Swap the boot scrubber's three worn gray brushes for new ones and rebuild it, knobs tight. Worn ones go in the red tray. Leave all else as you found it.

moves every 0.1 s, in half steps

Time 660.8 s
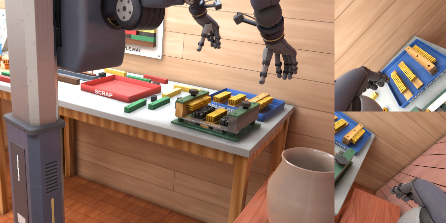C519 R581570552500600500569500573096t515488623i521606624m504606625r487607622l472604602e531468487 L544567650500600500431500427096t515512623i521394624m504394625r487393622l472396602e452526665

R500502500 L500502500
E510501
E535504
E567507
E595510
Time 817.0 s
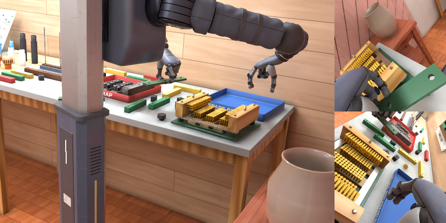C519 R597600637500600500419500559071t515504625i524589626m507590626r490541566l479539560e589541554 L507604650500600500434500575018t517477607i518433608m506455563r490458556l478458551e426548711

L612484470500470500500
L602506472502472499500
L586528478501476497500
L550542488499486498500
L517544496
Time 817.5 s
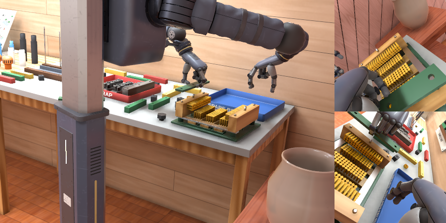C519 R597601637500600500419500559071t515504625i524589626m507590626r490541566l479539560e589541554 L532607643500600500419500559018t517477607i518433608m506455563r490458556l478458551e449556706

L500532500502498499500
hold
hold
hold
L501508502
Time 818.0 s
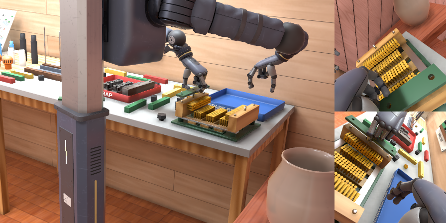C519 R597600637500600500419500559071t515504625i524589626m507590626r490541566l479539560e589541554 L532611643500600500419500558018t517477607i518433608m506455563r490458556l478458551e449558705

L501514502498500501500
L500520500
L500522500
L500522500
L500520500
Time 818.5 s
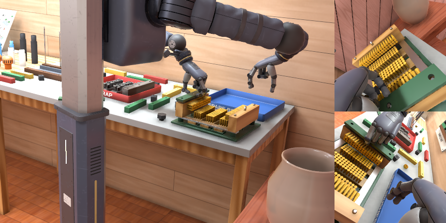C519 R597600637500600500419500559071t515504625i524589626m507590626r490541566l479539560e589541554 L532616643500600500419500558018t517477607i518433608m506455563r490458556l478458551e449560705

L500512500
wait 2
Lt500494498i501507497
L500500500t501500500i500501500
Lt500502500i500499500
Lt500503500i500497500
Lt499504500i500496500
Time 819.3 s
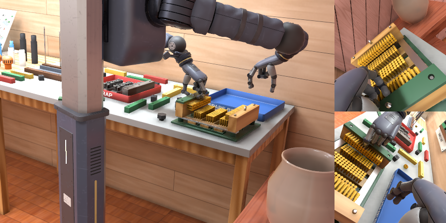C519 R597600637500600500419500559071t515504625i524589626m507590626r490541566l479539560e589541554 L532617643500600500419500558021t518479607i518430609m506455563r490458556l478458551e449560704

L500496500t498507500i499491499m500501503r500501502l500501501
L500476500t498507501i498490500m500501507r500503503l501503503
L496452501t499504501i498493501m500502507r500501506l501502505
L485432506500504500500i499497501m500501507l500501503
L466426511500508500500m500500505r500500503l500500502
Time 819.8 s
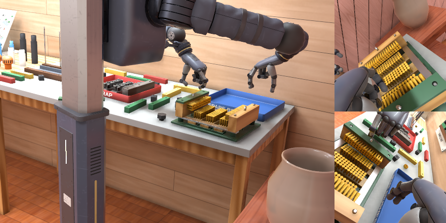C519 R597600637500600500419500559071t515504625i524589626m507590626r490541566l479539560e589541554 L530605644500600500420500560032t516486609i516420609m506457571r490460562l478461555e448556707

L434456523500514500500r500500502l500500502e439456524
L403496535500520500500r500500502e404464519
L389516539500522500500r500500502
L386520539498524501500r500500502l500500502
L388520537499524503500r500500502
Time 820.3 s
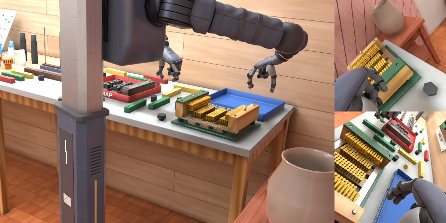C519 R597600637500600500419500559071t515504625i524589626m507590626r490541566l479539560e589541554 L503604654500600500433501574032t516486609i516420609m506457574r490460564l478461558e422546711

L389522536499524503500r500500502
L390522538500524500500m500500501l501500501
L389522539500524500500l501500501
L387522540501524502500
L389520539501526502500
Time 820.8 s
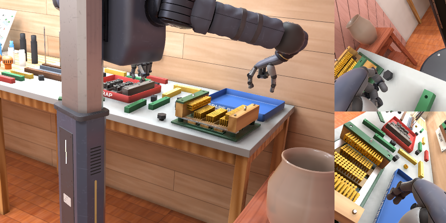C519 R597600637500600500419500559071t515504625i524589626m507590626r490541566l479539560e589541554 L475608664501600500449500586032t516486609i516420609m506457575r490460566l479461559e393535703

L389520539499526503500
L389522539499524503500
L389522539500524500500
L389522539500524500500
L389522539501524502500
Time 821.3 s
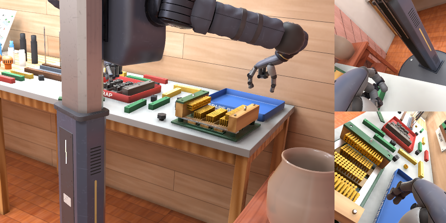C519 R597600637500600500419500559071t515504625i524589626m507590626r490541566l479539560e589541554 L441614676500600500472500596032t516486609i516420609m506457575r490460566l479461559e376522692

L390520541501526502500e470472467
L392522540500526500500e474478469
L398530535500522500500
L421552527501516502500
L452570518501512502500
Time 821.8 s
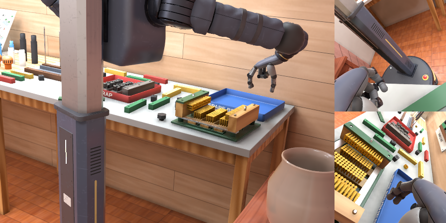C519 R597600637500600500419500559071t515504625i524589626m507590626r490541566l479539560e589541554 L417622685500600500490500599032t516486609i516420609m506457575r490460566l479461559e371517686

L480568509
L495552503
L502528499
hold
hold
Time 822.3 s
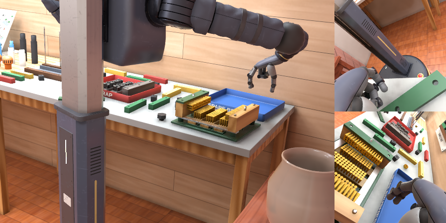C519 R597600637500600500419500559071t515504625i524589626m507590626r490541566l479539560e590541554 L414633686500600500493500600032t516486609i516420609m506457575r490460566l479461559e375522691

hold
L499516503500498500500
L499528506500496500500
L498532504500496500500
L498528501
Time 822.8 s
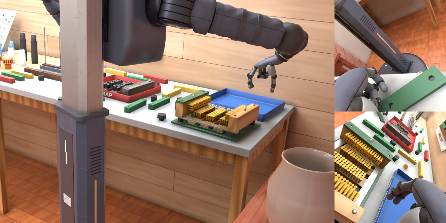C519 R597600637500600500419500559071t515504625i524589626m507590626r490541566l479539560e589541554 L414637687500600500490500600032t516486609i516420609m506457575r490460566l479461559e376525692

L499518498
hold
hold
L500506500t500495498i500505498
hold
L500506500
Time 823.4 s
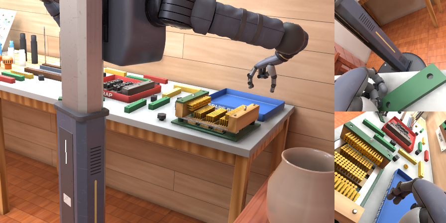C519 R597600637500600500419500559071t515504625i524589626m507590626r490541566l479539560e589541554 L414639687500600500490500600027t516482607i516424608m506457575r490460566l479461559e377526693

Lt501495499i501505500
hold
Li501505501
Li500505500
Lt500499500i500505500
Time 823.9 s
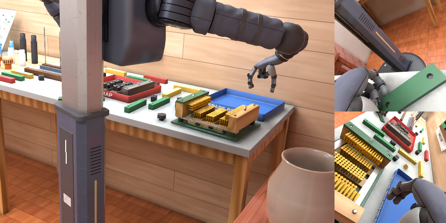C519 R597600637500600500419500559071t515504625i524589626m507590626r490541566l479539560e589541554 L414639686500600500490500600019t517477606i517430608m506457575r490460566l479461559e378526693

Li499500500
Li500502499m500500499
Lt500494499i501505498m500500497r500500497l500500498
L502498499t501491497i502510496
L502476499t501490497i502510496m500500497r500500497l501500497
L500450500t501489497i502511496m500500497r500500497
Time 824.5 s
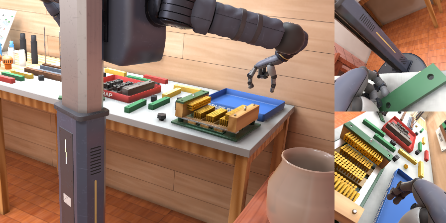C519 R597600637500600500419500559071t515504625i524589626m507590626r490541566l479539560e589541554 L414639686500600500490500600018t517477606i517432607m506456572r490460564l479461558e377525692

L499428498m500500497r500500497l501499498
L507420496500498500500m500500497r500500497l500500498
L533428485499494498500t501489496m500500497r500500497l500500498
L563442472499490498500
L590464461500488500500m500500497r500499497l500499498
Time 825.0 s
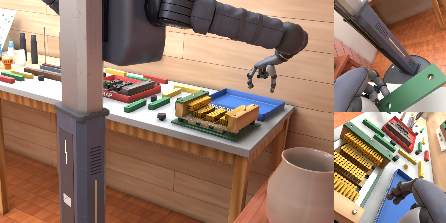C519 R597600637500600500419500559071t515504625i524589626m507590626r490541566l479539560e589541554 L421618683501600500486500599017t517476607i518432608m507456567r490460560l479460554e370516685

L606482453500484500500
L612490451500484500500m500500497l500499498
L611490449500484500500
L611490449500482500500m500499498r499499499l500499499
L609490450499482498500
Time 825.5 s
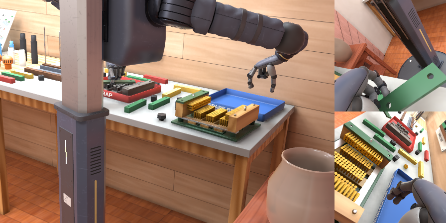C519 R597600637500600500419500559071t515504625i524589626m507590626r490541566l479539560e589541554 L451614669500600501472499596017t518476607i518432608m507456563r490459557l479459552e380527695

L609488450499482498500e567548546
L611488449500482500500r500499499l500499499e580550547
L612488451500484500500e592554544
L609490450499484498500e600552536
L609490450499482498500
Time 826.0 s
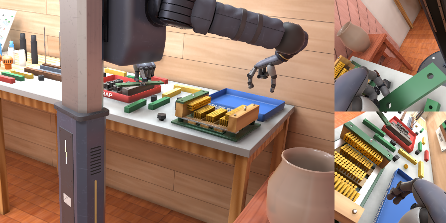C519 R597600637500600500419500559071t515504625i524589626m507590626r490541566l479539560e589541554 L478611657500600500459500591018t518476607i518432608m507455563r490458556l478458551e404541707

L609490450500482500500
L609488450500482500500
L611490449499482498500
L611490449499482498500
L609490450502484499500
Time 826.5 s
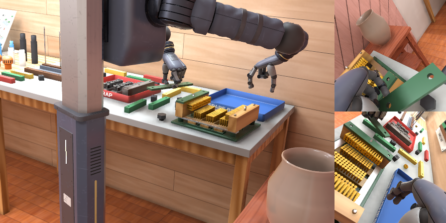C519 R597600637500600500419500559071t515504625i524589626m507590626r490541566l479539560e590541554 L509607642500600500444500583018t518476607i518432608m507455563r490458556l478458551e437553709

L610488452502484499500e617518476
L610488452500482500500e612510470
L609490450499482498500e608508460
L609492450499482498500
L608490453502482499500
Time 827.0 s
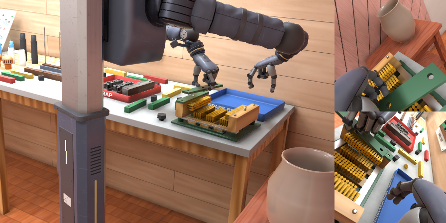C519 R597600637500600500419500559071t515504625i524589626m507590626r490541566l479539560e589541554 L542604626500600499431500572018t518476607i518432608m507455563r490458556l478458551e468557699

L608490453502484499500
L610490452499484498500
L608494453500484500500
L596514459502484499500
L577534467501486497500
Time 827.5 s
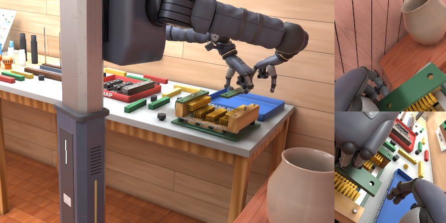C519 R597600637500600500419500559071t515504625i524589626m507590626r490541566l479539560e589541554 L569601614499600500422500562018t518476607i518432608m507455563r490458556l478458551e492557679

L544548482e524512460
L515548497
L499532506
hold
hold
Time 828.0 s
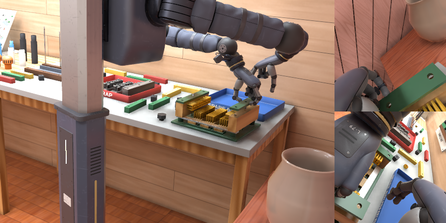C519 R597600637500600500419500559071t515504625i524589626m507590626r490541566l479539560e589541554 L577611610500600500419500558018t518476607i518432608m507455563r490458556l478458551e495559673

hold
L501510502502500503500
L502516503503500505500
L501520502503500505500
L500520500
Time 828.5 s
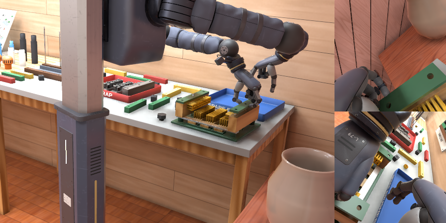C519 R597600637500600500419500559071t515504625i524589626m507590626r490541566l479539560e589541554 L578614611498600502419497558018t518476607i518432608m507455563r490458556l478458551e495560672

L500520500
L500520500
L500512500
L500504500
Lt500489495r500499500
hold
Rt500503500i500496500m500496500 Lt500491496i501508497
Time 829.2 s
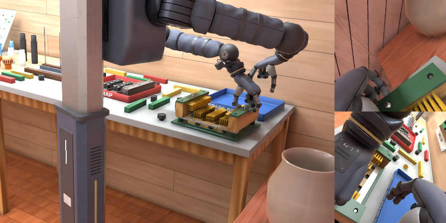C519 R597600637500600500419500559071t515504625i524589626m507590626r490541566l479539560e589541554 L578617611497600502419497558018t518476607i518432608m507455563r490457556l478458551e495561671

Rt500511500i500490500m500489500 Lt500497499i500503499
Rt500505500i500498500m500497500 Lt500501500i500499500r500501500
Rt500501500i500499500m500498500 L500500500t500503500i500498500
Rt500503500i500496500m500497500 Lt500504500i500497500
Ri500496500 Lt500505500i500496500
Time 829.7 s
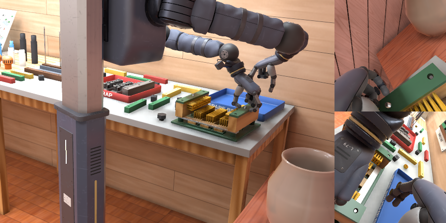C519 R597600637500600500419500559059t515510625i524584626m507583626r490541566l479539560e589541554 L578617611497600502419497558021t517479607i517430608m507455563r490458556l478458551e495561671

Rt500504500i500495500 L498498501t499507501i499491500m500501505r500501504l500502503
Rt500503500m500498500 L498478501m500502507l500501503
Rt500511498i500494499m500494498r500500498l500500498 L498452501i499495500m500501509r500501507l501502506
Rt500503499i500498499m500498499r500499500l500500499 L492430506t499501500m500500506r500501505l500501503e505458528
Rt500499500i500501500m500501500l500500501 L478424517i499500500m500499504r500501504l501502504e496450544
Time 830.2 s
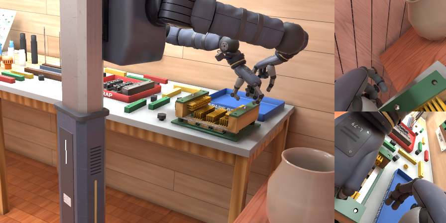C519 R597600637500600500419500559041t515520624i524576625m506576624r490540565l479539558e589541554 L577607611498600502419497558031t516485608i516421608m507457572r490460563l478460556e496556674

Rr500500501l500500501 L450446541r500500502l501501503e466468564
L423476562m500500502r500500502e437488579
L410494573497500499500l500500502
R494502502t500499500 L406502576
R473502499500504500500 L407506573r500500501
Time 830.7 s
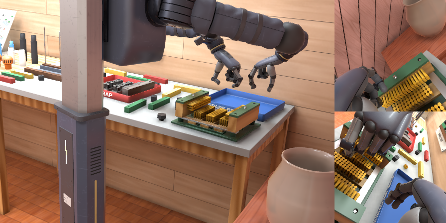C519 R596600637500600500419500559049t515515624i524579625m507579625r490540566l479539559e589541554 L557599628499600501419498558031t516485608i516421608m507457574r490460565l479461559e479553694

R449502496500508500500 L408506572
R421502493500512500500 L407506573e393488556
R397500495500516500500 L405506574e388482549
R387500497500518500500 L405504574500500500500e383482538
R386500495501518502500 L407504573e379480529
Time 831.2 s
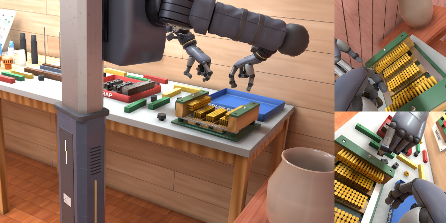C519 R574600636501600499427501568049t515515624i524579625m507579625r490540566l479539559e590541545 L532599648499600501419499558031t516485608i516421608m507457574r490460566l479461560e448550709

R385502494501518502500 L410506573498500501500e378474520
R385502494500518500500 L410506573
R383500495500518500500 L410504573
R383500495501518502500e501500523 L408504572500500500500
R383502495501518502500 L413504568
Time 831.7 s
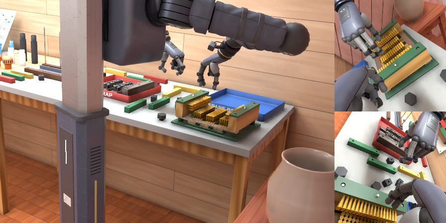C519 R541600635501600500439500580049t515515624i524579625m507579625r490540566l479539559e590540546 L507600669500600501418499558031t516485608i516421608m507457574r490460566l479461560e414542710

R386502495498518501500 L422504563
R386502495498520501500 L440504550498500501500
R388504496500520500500 L460504534
R396516496500518500500 L481502518500500500500
R408530497501516502500
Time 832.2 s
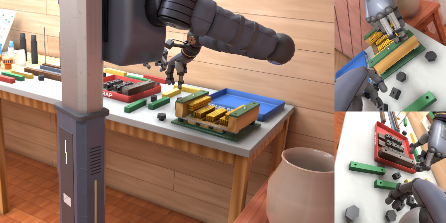C519 R513601634500600499452501588049t515515624i524579625m507579625r490540566l479539559e585553563 L493600681500600500418500558031t516485608i516421608m507457574r490460566l479461560e398536706

R441554499501510502500
R476578500
R493588497
R499584498
R500568500
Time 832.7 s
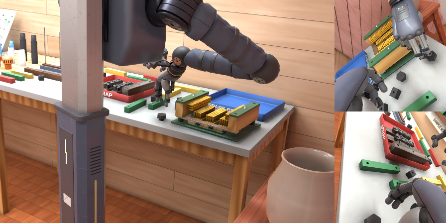C519 R502621634500600499458500591049t515515624i524579625m507579625r490540566l479539559e577568564 L493600681500600500418500558031t516485608i516421608m507457574r490460566l479461560e398536706

R500550500e492516491
R500528500e496504498
hold
hold
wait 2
Lt501501504i500497506m499500504
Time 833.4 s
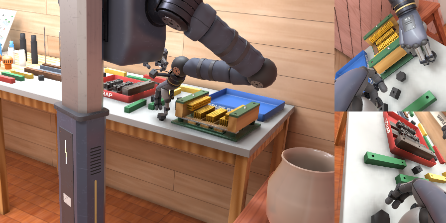C519 R502627634500600500458500591049t515515624i524579625m507579625r490540566l479539559e576570563 L492600681500600500418500558031t516485608i516421608m507457574r490460566l479461560e398536706

Lt502508512i502488514m499496522
Lt501518516i504479516m498473543
Lt497524511i505479510m500448545
Lt499518504i506490503m499443528
Lt499510499i505495499m502462508
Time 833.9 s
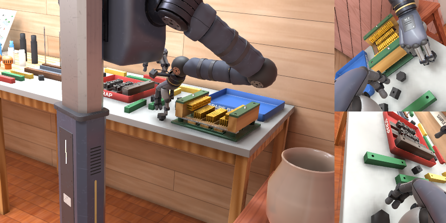C519 R502627634500600500458500591049t515515624i524579625m507579625r490540566l479539559e576570563 L492600681500600500418500558081t516506624i520397625m504423623r490460566l479461560e398536706

Lt500504499m501481500
hold
Lm501497500
hold
R500506500500502500500
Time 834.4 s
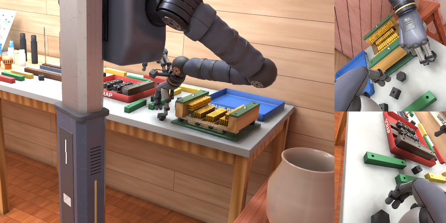C519 R502627634500600500458500591049t515515624i524579625m507579625r490540566l479539559e576570563 L492600681500600500418500558096t515512623i524395624m506394625r490460566l479461560e398536706

R500516500
R500524500502502499500
R500524500
R500520500
hold
